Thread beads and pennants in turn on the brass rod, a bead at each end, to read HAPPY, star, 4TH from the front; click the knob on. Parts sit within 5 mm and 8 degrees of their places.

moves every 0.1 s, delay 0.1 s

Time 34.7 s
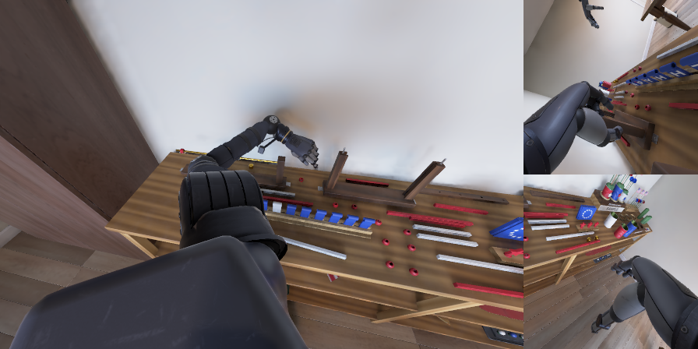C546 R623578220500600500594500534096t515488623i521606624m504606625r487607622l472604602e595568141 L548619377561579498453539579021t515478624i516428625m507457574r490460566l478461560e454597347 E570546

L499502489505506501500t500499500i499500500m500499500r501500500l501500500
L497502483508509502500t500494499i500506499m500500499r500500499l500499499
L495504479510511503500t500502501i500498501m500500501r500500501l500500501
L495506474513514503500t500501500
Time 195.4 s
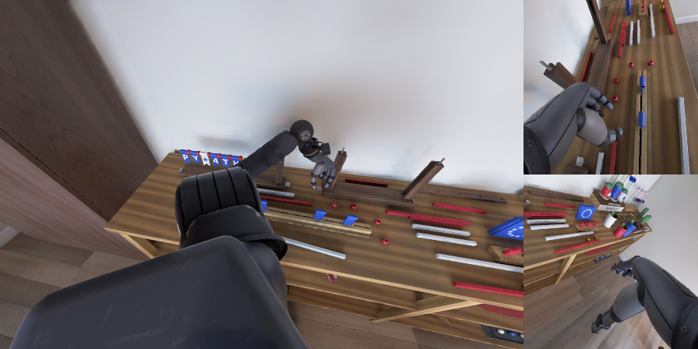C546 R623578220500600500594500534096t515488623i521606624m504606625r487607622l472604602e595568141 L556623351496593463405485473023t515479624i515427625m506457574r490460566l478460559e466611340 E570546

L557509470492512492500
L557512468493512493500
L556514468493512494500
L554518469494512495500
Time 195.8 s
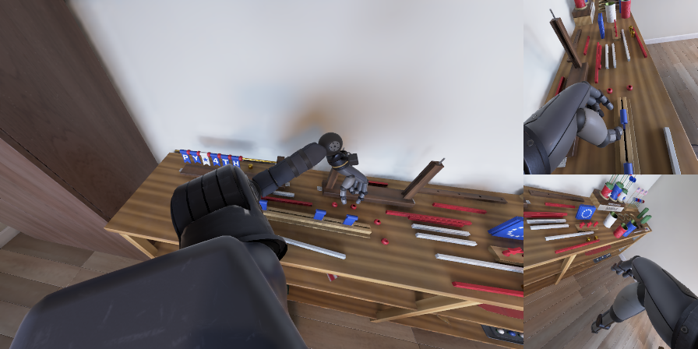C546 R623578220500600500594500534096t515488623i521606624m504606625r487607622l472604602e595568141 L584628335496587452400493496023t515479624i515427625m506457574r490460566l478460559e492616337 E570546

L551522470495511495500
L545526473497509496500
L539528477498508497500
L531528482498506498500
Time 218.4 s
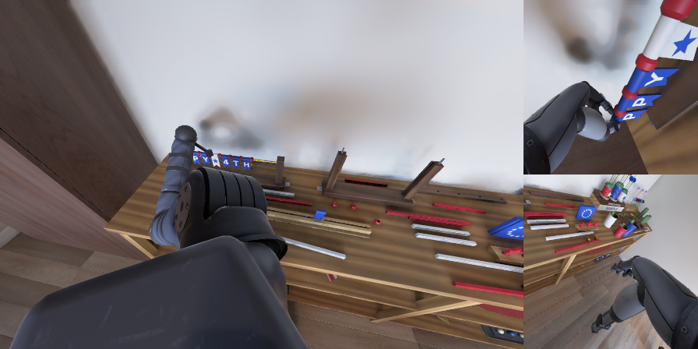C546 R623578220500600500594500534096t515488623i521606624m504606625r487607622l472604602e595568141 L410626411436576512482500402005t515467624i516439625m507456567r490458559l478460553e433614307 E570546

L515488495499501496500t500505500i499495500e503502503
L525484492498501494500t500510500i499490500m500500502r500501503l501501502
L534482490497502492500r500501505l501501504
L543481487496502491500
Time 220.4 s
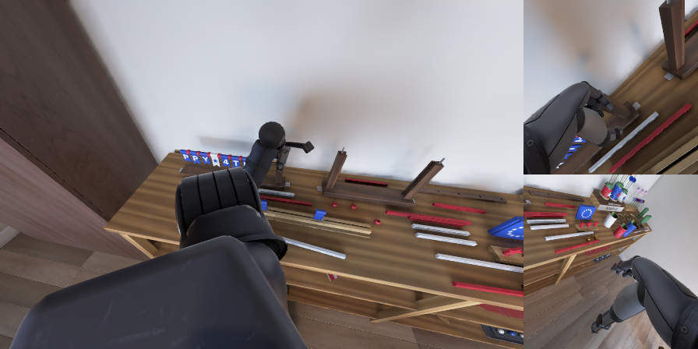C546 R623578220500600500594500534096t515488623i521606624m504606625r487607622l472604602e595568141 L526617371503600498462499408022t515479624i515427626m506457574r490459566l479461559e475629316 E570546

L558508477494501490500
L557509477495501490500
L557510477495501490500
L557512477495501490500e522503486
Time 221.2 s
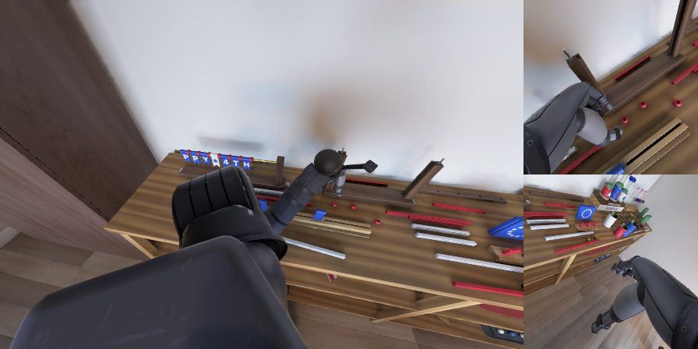C546 R623578220500600500594500534096t515488623i521606624m504606625r487607622l472604602e595568141 L578628350531593483459497409022t515479624i515427626m506457574r490459566l479461559e495632308 E570546

L554524479497500490500e506499501
L552527480497500491500e508498501
L547529481498501492500e508498501
L540528484499501492500e508500497
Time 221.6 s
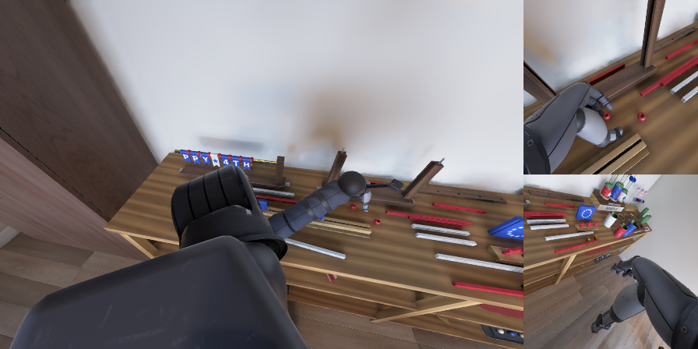C546 R623578220500600500594500534096t515488623i521606624m504606625r487607622l472604602e594568141 L601639340543588478458498409022t515479624i515427626m506457574r490459566l479461559e499631308 E570546

L532526488499500493500e506499502
L523523492499500496500e504498503
L515518496499500497500
L507511498
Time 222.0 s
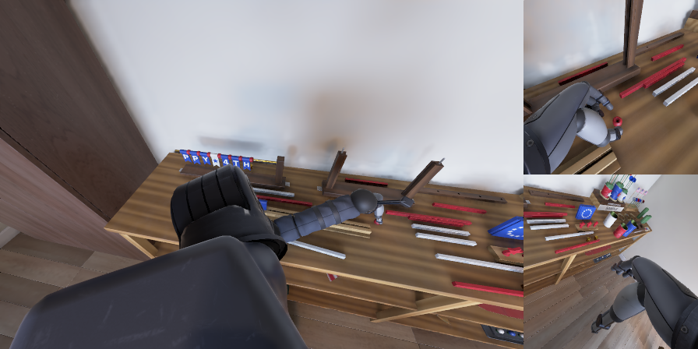C546 R623578220500600500594500534096t515488623i521606624m504606625r487607622l472604602e594568141 L613649335549584477457500410022t515479624i515427626m506457574r490459566l479461559e502630308 E570546

hold
hold
hold
hold
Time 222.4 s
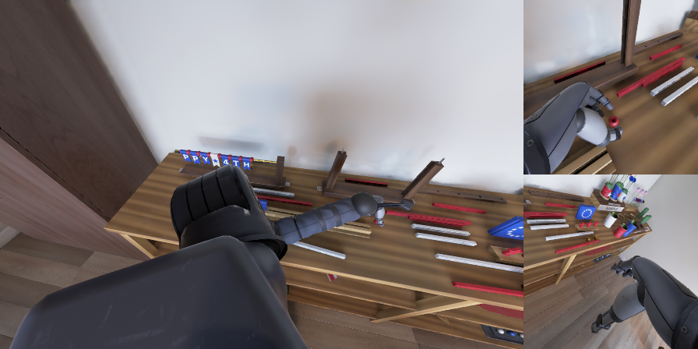C546 R623578220500600500594500534096t515488623i521606624m504606625r487607622l472604602e595568141 L614650335550584477457500410022t515479624i515427626m506457574r490459566l479461559e502631307 E570546

hold
hold
hold
L499500501
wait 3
L502506501
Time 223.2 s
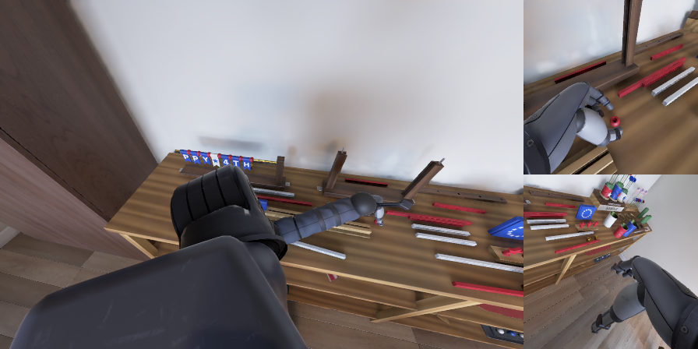C546 R623578220500600500594500534096t515488623i521606624m504606625r487607622l472604602e594568141 L613650336550584477457500410022t515479624i515427626m506457574r490459566l479461559e502631308 E570546

L503512502
L503515502
L502516502
L501514502
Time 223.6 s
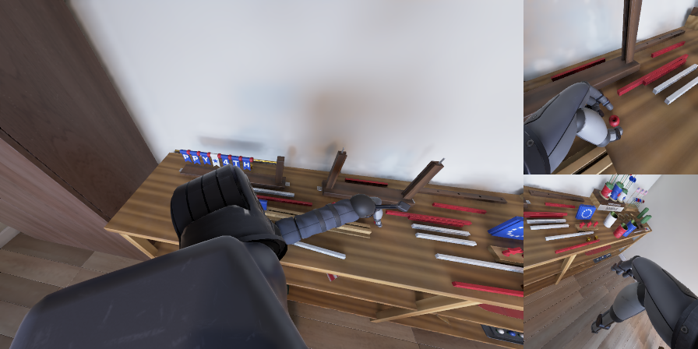C546 R623578220500600500594500534096t515488623i521606624m504606625r487607622l472604602e594568141 L614655336549584477457500410022t515479624i515427626m506457574r490459566l479461559e502631307 E570546

L500510501
hold
L500501500
hold
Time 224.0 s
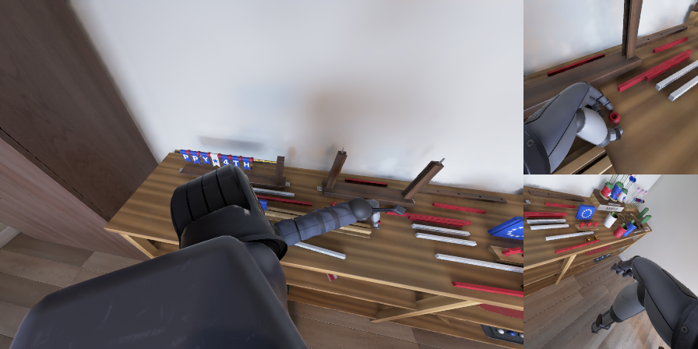C546 R623578220500600500594500534096t515488623i521606624m504606625r487607622l472604602e595568141 L615659337550584477457500410022t515479624i515427626m506457574r490459566l479461559e502631307 E570546

hold
L500500500t500495500i500506500
L500499501
Li500506500
L500499500t499496500i500506500
Lt499496500i500506500
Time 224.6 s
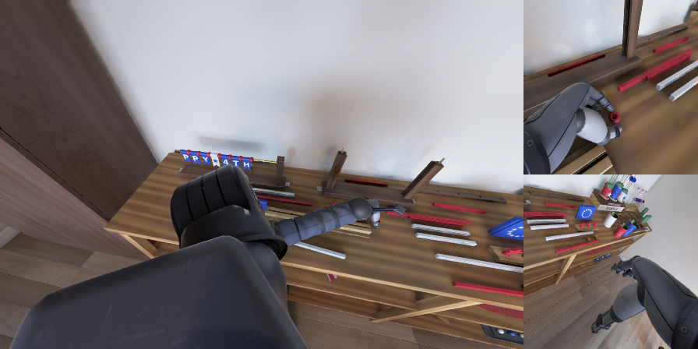C546 R623578220500600500594500534096t515488623i521606624m504606625r487607622l472604602e594568141 L615659337549584477457500410015t515474624i515433626m506457574r490459566l479461559e502631307 E570546

Lt500496500i501506500
Lt500496500i501507500
Lt501495499i501507498m500500499
Lt501488496i502513495m500500497r500500497l500500498
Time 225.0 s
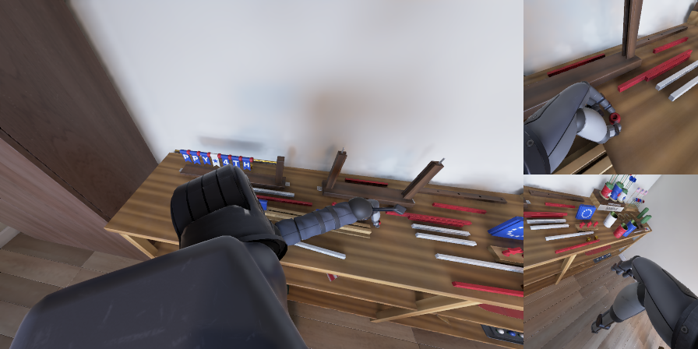C546 R623578220500600500594500534096t515488623i521606624m504606625r487607622l472604602e595568141 L615658337549584477457500410010t515472625i516437626m506457574r490459566l479461559e502631307 E570546

Lt502482494i503517493
Lm500500497r500500497l501500497
Lt501481495m500500497r500500497
Lm500500497l501499498
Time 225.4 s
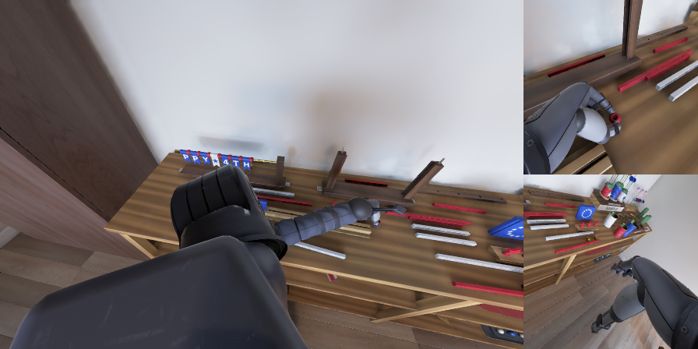C546 R623578220500600500594500534096t515488623i521606624m504606625r487607622l472604602e594568141 L615658337549584477457500410008t515471624i516439625m506457571r490460563l479461557e502631307 E570546

Lt502482495m500500497r500500497l500500498
L499498500
L498494501500500501500i502517494m500500497r500499497l500500498
L495488502
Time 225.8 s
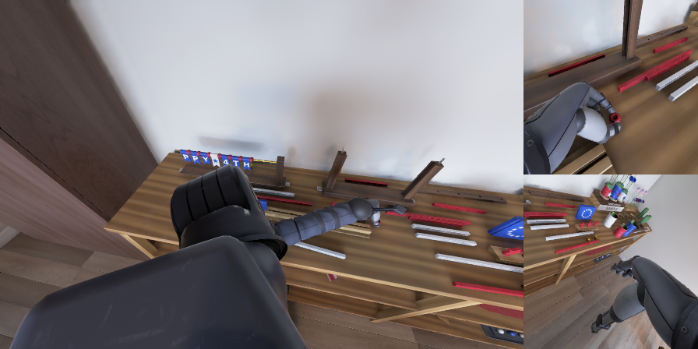C546 R623578220500600500594500534096t515488623i521606624m504606625r487607622l472604602e594568141 L615658337550584477457500410008t515471624i517439625m506457568r490460560l479460555e502631307 E570546

L490481504501500502500m500500497r500499497l500499498
L484476506501500503500
L477471508500501505500
L470468510500501506500m500499498r500499499l500499499e487495520
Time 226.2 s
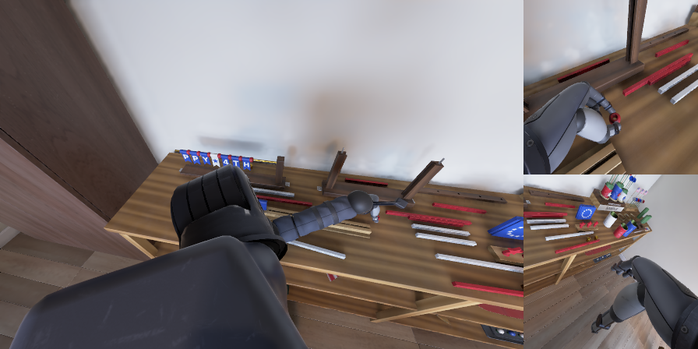C546 R623578220500600500594500534096t515488623i521606624m504606625r487607622l472604602e594568141 L610650339547585478458500409008t515471624i516439625m507456565r490459557l478460553e500630309 E570546

L462466514501501507500
L456466516501501509500
L451468518501501510500
L447471519501501510500
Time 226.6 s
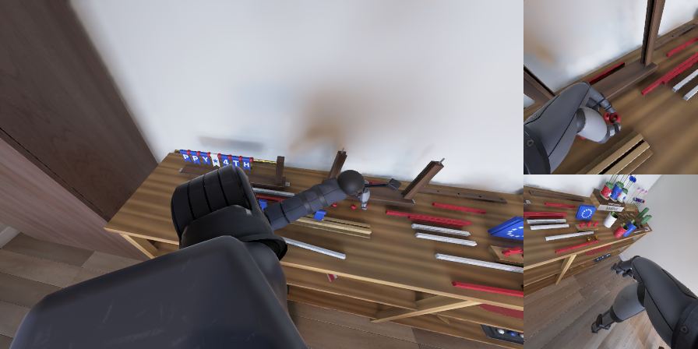C546 R623578220500600500594500534096t515488623i521606624m504606625r487607622l472604602e594568141 L594636344537590478457496410009t515471624i516439625m507455563r490458556l478459552e493628318 E570546

L445475520501501511500
L444478521502501511500
L444481522502501511500
L443483522502501512500
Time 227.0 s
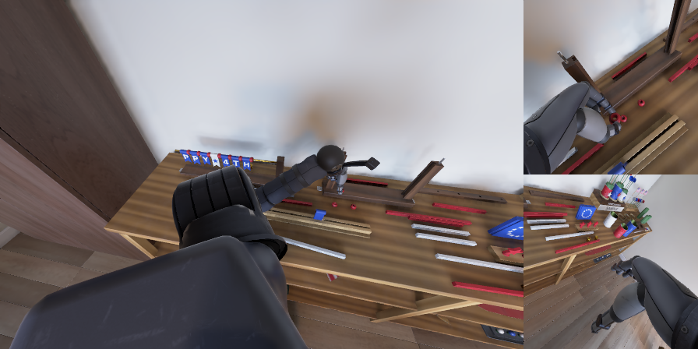C546 R623578220500600500594500534096t515488623i521606624m504606625r487607622l472604602e594568141 L566624354521596481457492410009t515471624i516439625m507455563r490458556l478459552e478621330 E570546

L442485522502501512500
L441487523502501512500e454472520
L441488523502500512500e441458524
L441489523503500512500e440453518
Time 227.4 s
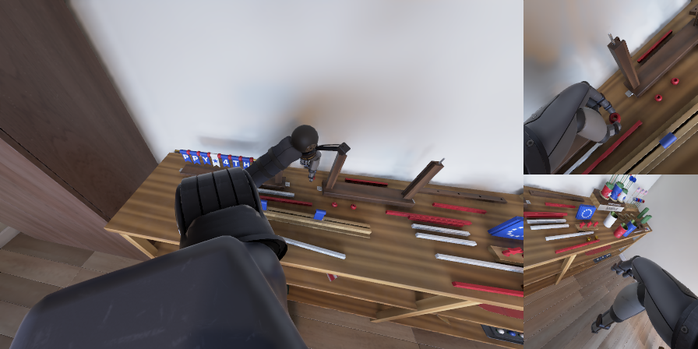C546 R623579220500600500594500534096t515488623i521606624m504606625r487607622l472604602e594568141 L540618365504599484458487410009t515471624i516439625m507455563r490458556l478459552e458609338 E570546

L442490522503501512500e451464505
L443490521502500512500e459472496
L443491521502499512500e465476492
L442491521503500513500e467479489
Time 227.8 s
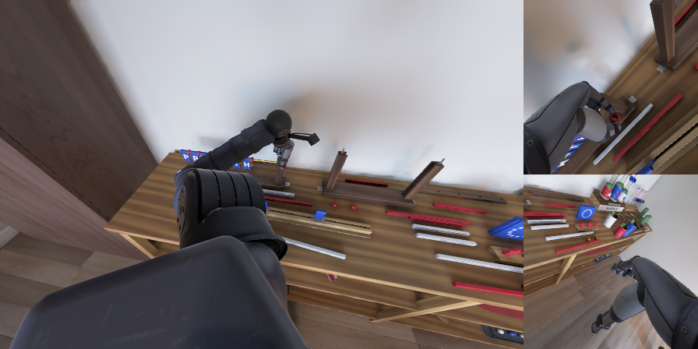C546 R623578220500600500594500534096t515488623i521606624m504606625r487607622l472604602e595568141 L513613375486598488460484410009t515471624i516439625m507455563r490458556l478459552e439596338 E570546

L441491520503500514500e473486486
L441492520502499514500t503482494i502516494r499499499l500500499e479492485
L441493519502499514500e481493484
L441493519502499514500e483495484
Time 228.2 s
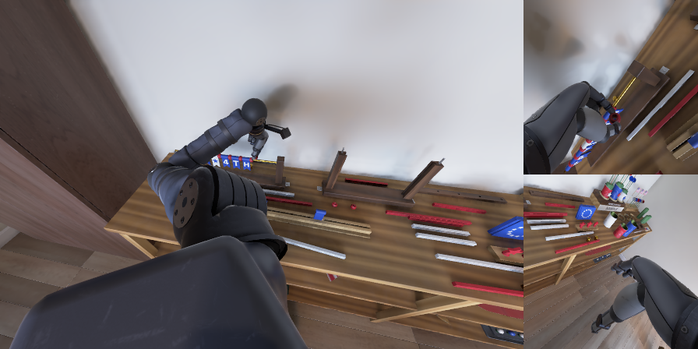C546 R624578220500600500594500534096t515488623i521606624m504606625r487607622l472604602e595568141 L487609384467594492464479409009t516471624i515439625m507455563r490457556l478458551e428591331 E570546

L441493518502499514500e486497484
L440495518502499514500
L440498518502499514500
L440500518503499514500e490501484
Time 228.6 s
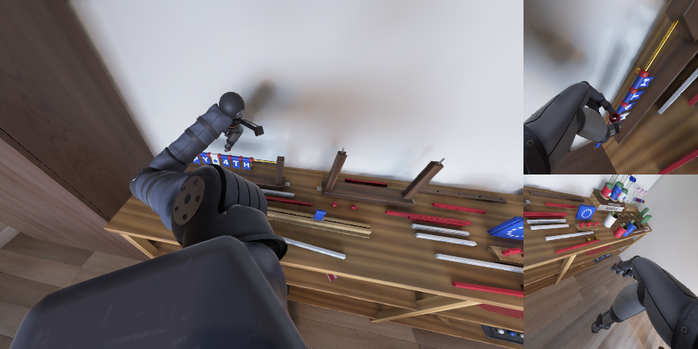C546 R623579220500600500594500534096t515488623i521606624m504606625r487607622l472604602e594568141 L463606391451587493469476408008t517470624i515439625m507455563r490457555l478459551e423590326 E570546

L440503518503499513500e498513485
L441506518502500513500e500514486
L442510519503500512500t500483494i503517494e501514486
L442513519503500512500e505518488
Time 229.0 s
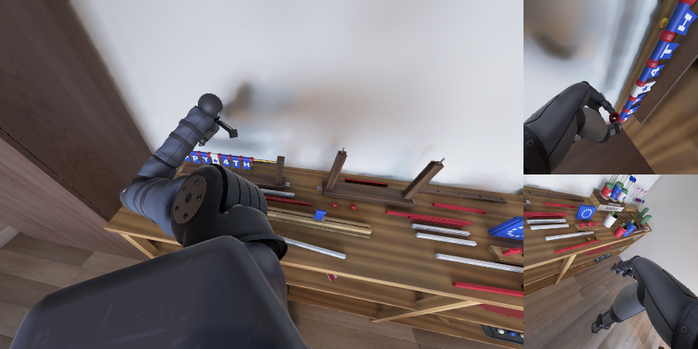C546 R623578220500600500594500534096t515488623i521606624m504606625r487607622l472604602e594568141 L432607401433574496476473407008t517470624i515439625m507455563r490457555l478459551e421594317 E570546

L443518518503501511500e503513489
L446521518503501511500e498504490
L451524517503501510500
L457526515503501509500
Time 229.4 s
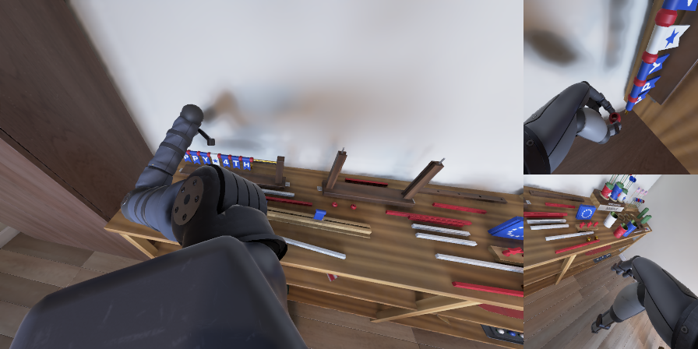C546 R623578220500600500594500534096t515488623i521606624m504606625r487607622l472604602e595568141 L407614409421562498481472406008t516470624i516439625m507455563r490457555l478459551e421597314 E570546

L465525513503501507500
L474522510503501505500
L483519508502501504500
L489516505501501503500
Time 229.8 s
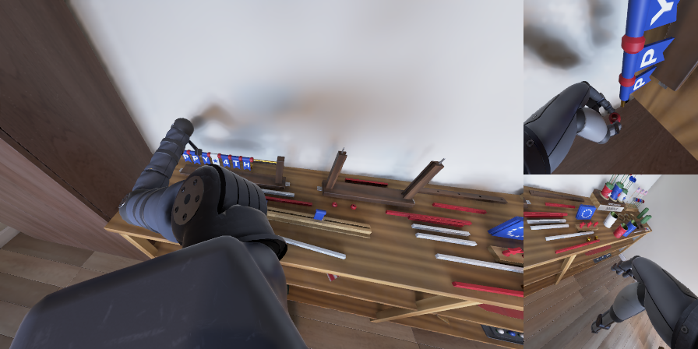C546 R623578220500600500594500534096t515488623i521606624m504606625r487607622l472604602e595568141 L393623414416554500483473405008t516470624i516439625m507455563r490457555l478459551e421597313 E570546

L495509503501501501500
hold
hold
hold
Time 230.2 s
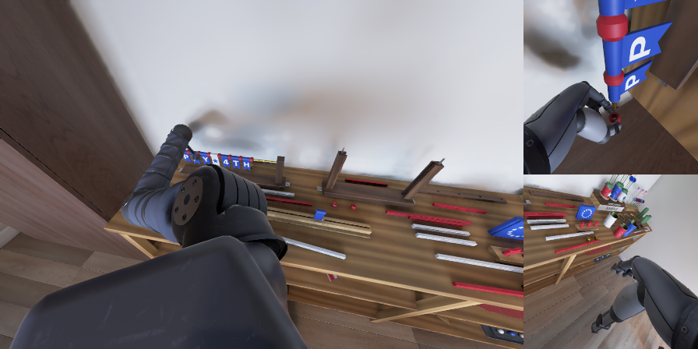C546 R623578220500600500594500534096t515488623i521606624m504606625r487607622l472604602e595568141 L389627415415552502482474405008t516470624i516439625m507455563r490457555l478459551e421598313 E570546

Lt500483495
hold
L501500499
hold
hold
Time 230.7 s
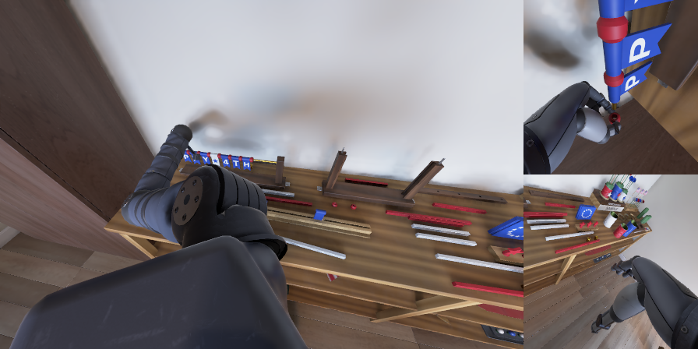C546 R623578220500600500594500534096t515488623i521606624m504606625r487607622l472604602e595568141 L390627415415552502482474405008t515470624i516439625m507455563r490457555l478459551e421598313 E570546

hold
L509500499
L517500498
L517500498
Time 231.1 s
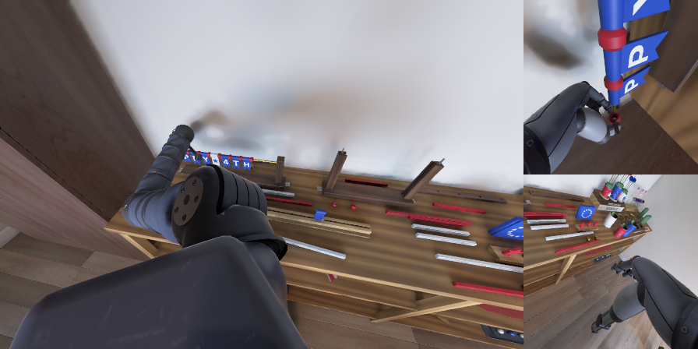C546 R624578220500600500594500534096t515488623i521606624m504606625r487607622l472604602e595568141 L394627415415552502482474405008t515470624i516439625m507455563r490457555l478459551e422599313 E570546

L513500498
L510500498
L510500498
L514500497
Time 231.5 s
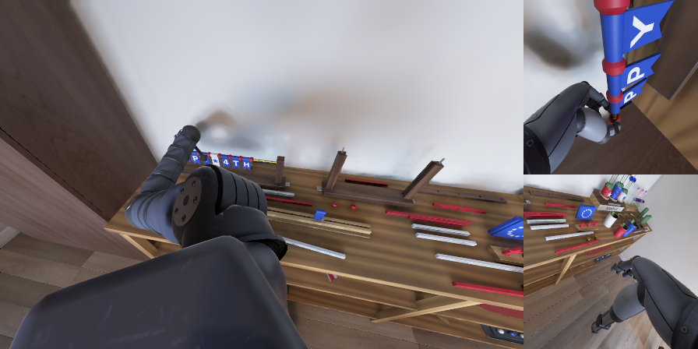C546 R623578220500600500594500534096t515488623i521606624m504606625r487607622l472604602e595568141 L399627414415552502482474405008t515470624i516439625m507455563r490457555l478459551e423601313 E570546

L519500496
L518500497
L514500498
L508500498
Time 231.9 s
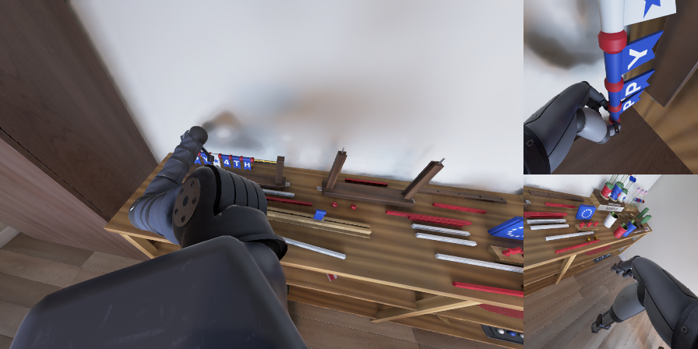C546 R623578220500600500594500534096t515488623i521606624m504606625r487607622l472604602e594568141 L406628412415552502482474405008t515470624i516439625m507455563r490457555l478459551e424603313 E570546

hold
hold
hold
L500499501t500491498i501509498
Lt500499500i500501500
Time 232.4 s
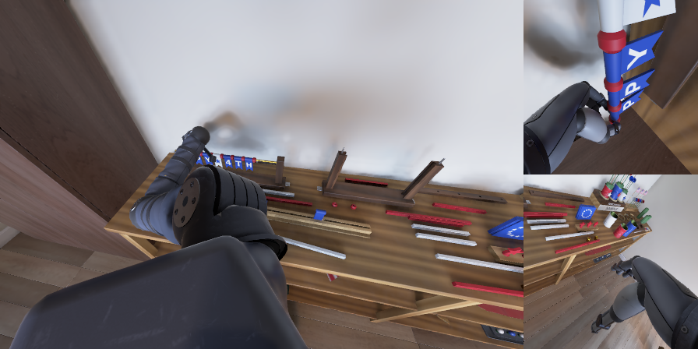C546 R623578220500600500594500534096t515488623i521606624m504606625r487607622l472604602e595568141 L407628412415552502482474405009t515470624i516439625m507455563r490457555l478459551e424603312 E570546

L500498500t500501500i500499500
L500497500t500503500i500497500
L504493499499503500500t500504500i500497500
L508489497498506500500t500506500i500492500m500500502r500501502l500501501
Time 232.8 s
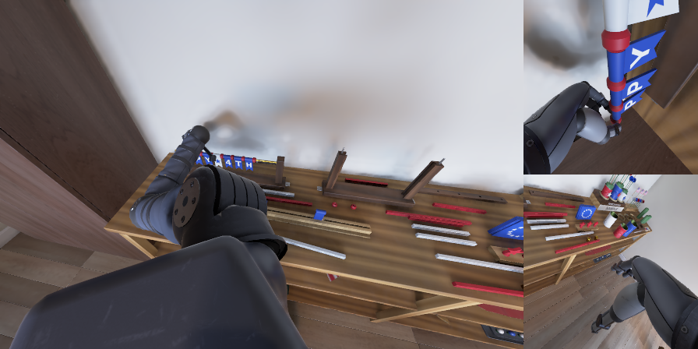C546 R623578220500600500594500534096t515488623i521606624m504606625r487607622l472604602e595568141 L408626412415552503480474406013t515474624i515435626m507455563r490457555l478459551e424602313 E570546

L513487494498510500500t500504500i500494500m500503504r500502506l501502505
L517486491497514500500t500502500m500501509r500501504l501501504
L521485488495517501500m500501507r501502504l501502504e494500486
L525484485494520501500m500499506r500501505l501501504e497504484
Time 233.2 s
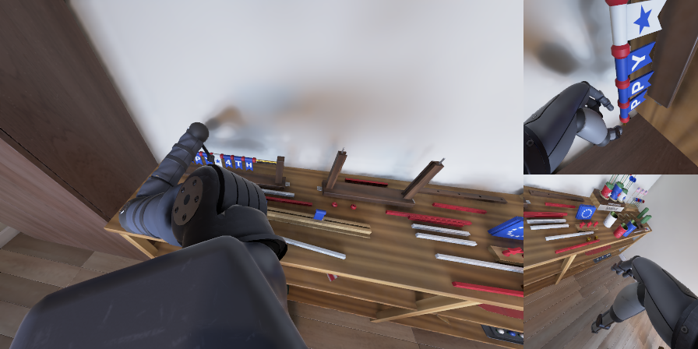C546 R623578220500600500594500534096t515488623i521606624m504606625r487607622l472604602e595568141 L414621410416552515465470411019t515477624i515429626m507458569r490459560l478460555e421600309 E570546

L530484482493524500500r500501505e499506482
L533486479493527500500m500500502r500499503l500499503e500508481
L535490477493529501500m500500502r500500502l500500501e499506481
L535493475492529501500l500500501e500505483
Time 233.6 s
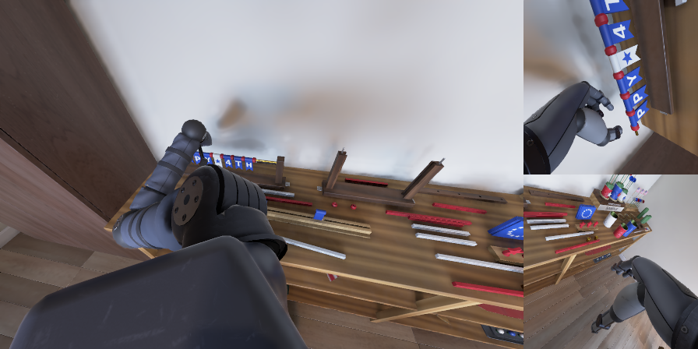C546 R623578220500600500594500534096t515488623i521606624m504606625r487607622l472604602e595568141 L430614401428554544432460439019t515477624i515429626m507457573r490459565l478461559e420603299 E570546

L534495475492529501500e500503485
L534497475492529501500e497499487
L534498474492529501500e500503491
L533499474492529501500e500502494
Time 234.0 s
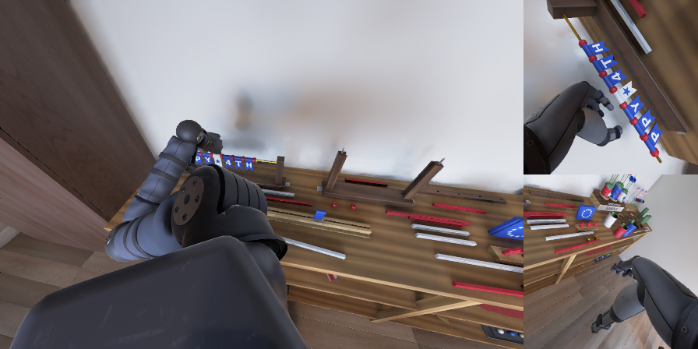C546 R623578220500600500594500534096t515488623i521606624m504606625r487607622l472604602e595568141 L446612390452559564414453479019t515477624i515429626m507457574r490460566l478461559e420605293 E570546

L533501474492529501500e498498496
L532503475492529501500e503503500
L531504476492529501500e503504503
L531505476492530501500e498497505
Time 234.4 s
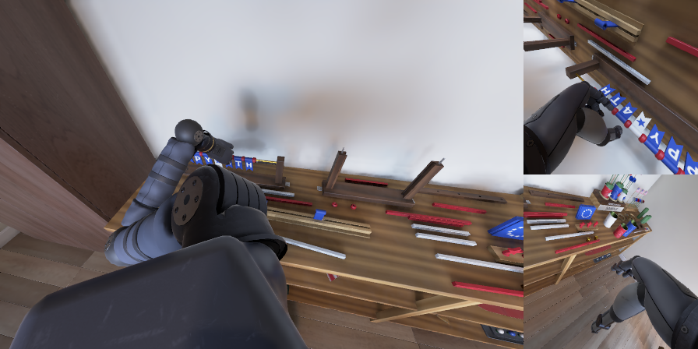C546 R623578220500600500594500534096t515488623i521606624m504606625r487607622l472604602e595568141 L460613380478565572415451517019t515477624i515429626m507457574r490460566l478461559e420605292 E570546

L529507477492530501500
L528508478492529501500
L527509479492529501500
L526510480492529501500
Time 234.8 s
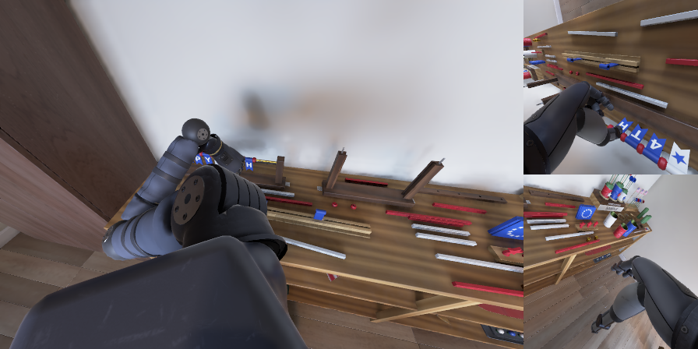C546 R623578220500600500594500534096t515488623i521606624m504606625r487607622l472604602e595568141 L474616370508573568433453558019t515477624i515429626m507457574r490460566l478461559e419603295 E570546

L525511481492529501500
L524512482492529501500
L523514482492529500500
L522515483493529500500
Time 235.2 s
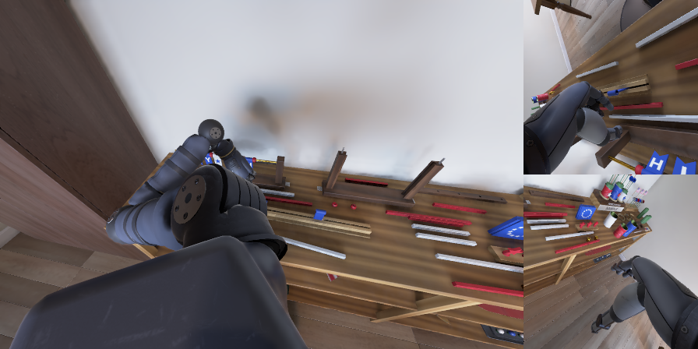C546 R623578220500600500594500534096t515488623i521606624m504606625r487607622l472604602e595568141 L487622359537581546472462588019t515477624i515429626m507457574r490460566l478461559e418599305 E570546

L521514485493527501500
L519514487494523501500e504490525
L515513489495519500500
L512512490496516500500
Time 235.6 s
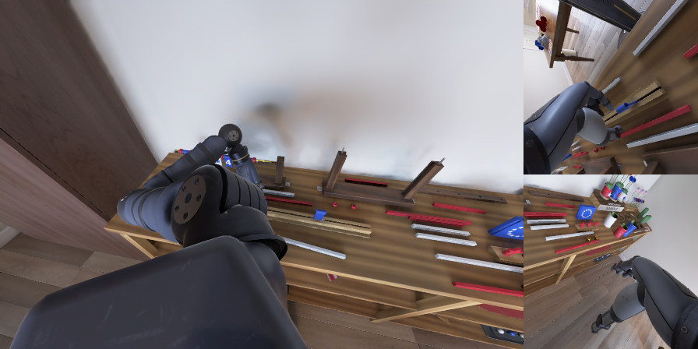C546 R623578220500600500594500534096t515488623i521606624m504606625r487607622l472604602e594568141 L496629352548584523507471595019t515477624i515429626m507457574r490460566l478461559e420596315 E570546

L509510493497512500500
L507508495498509500500
L504504497499505500500
hold
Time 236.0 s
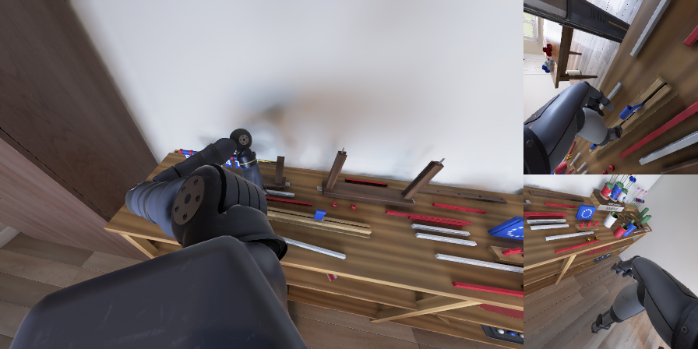C546 R623578220500600500594500534096t515488623i521606624m504606625r487607622l472604602e594568141 L499632349551585513520474594019t515477624i515429626m507457574r490460566l478461559e422596319 E570546

hold
L499506500
L500513500
L500516500
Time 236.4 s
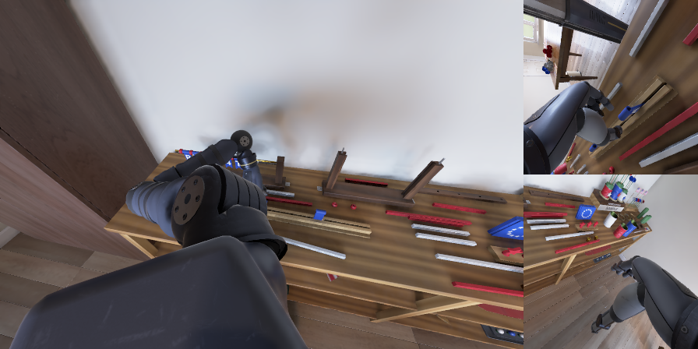C546 R623578220500600500594500534096t515488623i521606624m504606625r487607622l472604602e595568141 L499634349551585513520474594019t515477624i515429626m507457574r490460566l478461559e423596319 E570546

L500516500
L500514500
L500510500
hold
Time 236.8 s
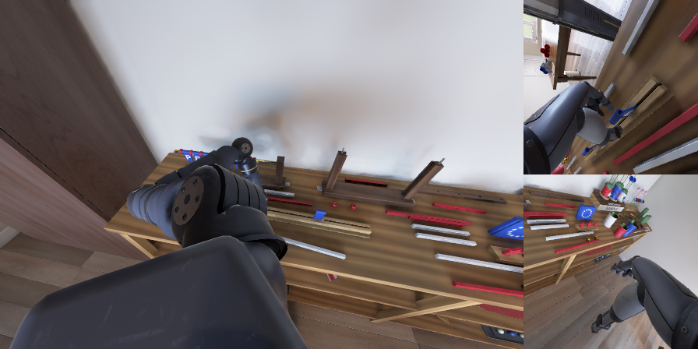C546 R623578220500600500594500534096t515488623i521606624m504606625r487607622l472604602e595568141 L499641349551585513520474594019t515477624i515429626m507457574r490460566l478461559e423597317 E570546

hold
L500500500
hold
Lt500496500i500506499
Lt500495500
Lt500495500i500506500
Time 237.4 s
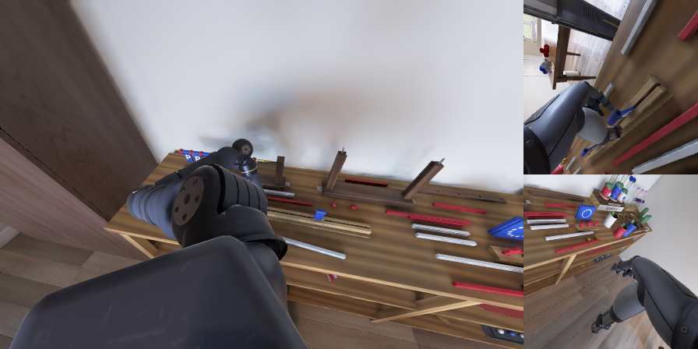C546 R623578220500600500594500534096t515488623i521606624m504606625r487607622l472604602e595568141 L499642349551585513520474594015t515475624i515433625m507457574r490460566l478461559e423598317 E570546

Lt500496500i500504500
Lt500496500i500504500
Lt500496500i500505500
Lt500496500i500505500
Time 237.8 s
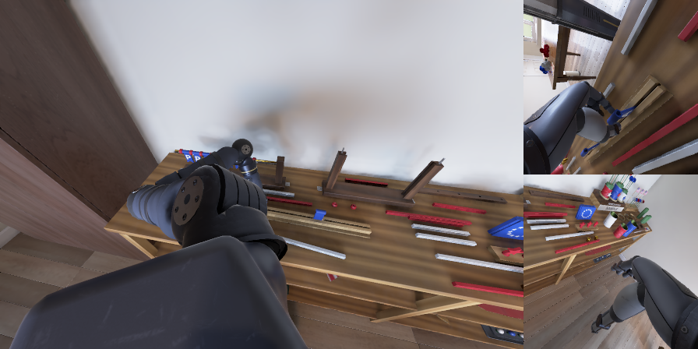C546 R623578220500600500594500534096t515488623i521606624m504606625r487607622l472604602e595568141 L499642349551585513520474594007t515470624i516438625m507457574r490460566l478461559e423598317 E570546

Lt500496500i501505500
Lt500499499i500502499
Lt500494498i501506498m500499498r500500499l501499499
Lm500500497r500500497l501500497
Lt501493498m500500497
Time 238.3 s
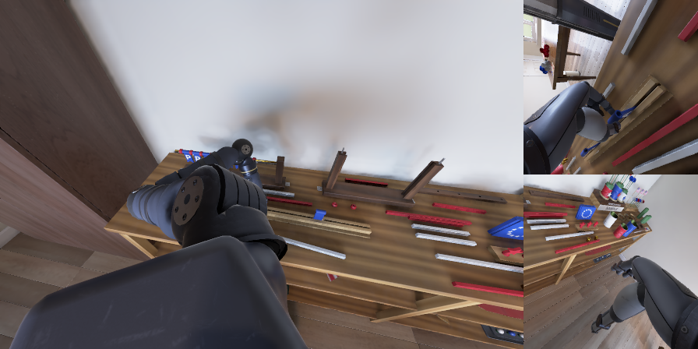C546 R623578220500600500594500534096t515488623i521606624m504606625r487607622l472604602e595568141 L499642349551585513520474594006t515469624i516440625m507457574r490460566l479461559e423598317 E570546

Lm500500497r500500497l500500497
Lm500500497r500500497l500500498
Lt500494499i501506498m500500497l500499498
L500499500m500500497r500499497l500499498
